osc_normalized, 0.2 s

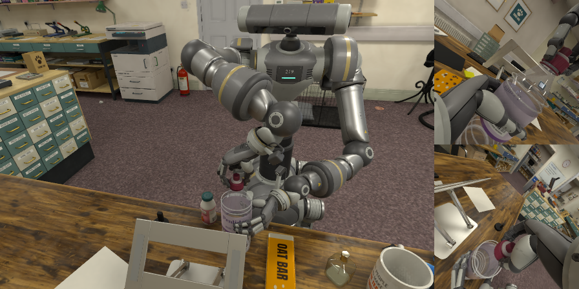R 650 -154 244, 0 1 -100, -10 -100 -1, 27, tips 6 19 103, 20 57 105, 7 60 104, -8 35 48, -18 35 44. L 650 -150 132, 9 -99 -13, -100 -9 0, 75, tips 13 8 104, 18 -79 106, 3 -79 106, -10 -79 102, -23 -76 91. Camera 1120 -116 650, -84 -15 -53, -15 99 -4

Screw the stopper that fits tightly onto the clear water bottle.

[0.007, -0.004, 0.004, -0.016, -0.006, -0.321, 0.71, 0.012, 0.003, 0.003, 0.000, 0.000, 0.000, -0.003, -0.009, 0.000, 0.000, 0.007, -0.006, 0.000, 0.000, 0.000, 0.000, 0.000, 0.000, 0.000, 0.000, 0.000, -0.47, 0.000, 0.000, 0.000, 0.000, 0.000, 0.000, 0.000, 0.000, 0.000, 0.000, 0.000, 0.000, 0.000, 0.000, 0.000]
